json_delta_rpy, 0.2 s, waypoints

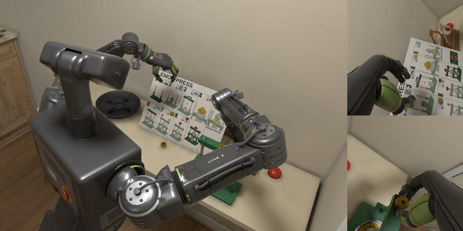R 515 -189 237, 1 -1 -100, 22 -98 1, 21, tips 14 28 124, 24 64 125, 6 64 125, -10 43 56, -22 42 51. L 521 239 334, 31 2 -95, -73 64 -23, 34, tips 14 -22 124, 24 -71 125, 6 -71 125, -10 -40 66, -21 -39 60. Base. Camera -208 -533 977, 56 55 -62, 73 -68 7

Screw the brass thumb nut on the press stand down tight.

{"right": {"position": {"x": 0.5, "y": 1.0, "z": 0.7}, "rotation": {"roll": 0.1, "pitch": 0.1, "yaw": 15.4}, "grip": 0.31, "thumb": {"thumb_x": -0.3, "thumb_y": -4.5, "thumb_z": 0.4}, "index": {"index_x": 0.3, "index_y": 4.7, "index_z": 0.4}, "middle": {"middle_x": 0.0, "middle_y": 4.2, "middle_z": 0.0}, "ring": {"ring_x": -0.1, "ring_y": 0.2, "ring_z": -0.1}, "little": {"little_x": 1.1, "little_y": -1.5, "little_z": 1.1}}, "left": {"position": {"x": 0.5, "y": 0.9, "z": -0.5}, "grip": 0.37, "thumb": {"thumb_x": 0.1, "thumb_y": 0.8, "thumb_z": 0.0}, "index": {"index_x": 0.0, "index_y": -0.5, "index_z": 0.0}, "middle": {"middle_x": 0.0, "middle_y": 0.6, "middle_z": -0.4}, "ring": {"ring_x": 0.0, "ring_y": 0.1, "ring_z": 0.0}, "little": {"little_x": -0.3, "little_y": -1.0, "little_z": -1.3}}, "base": {"forward": -0.1, "left": 0.0, "turn_left": 0.0}}
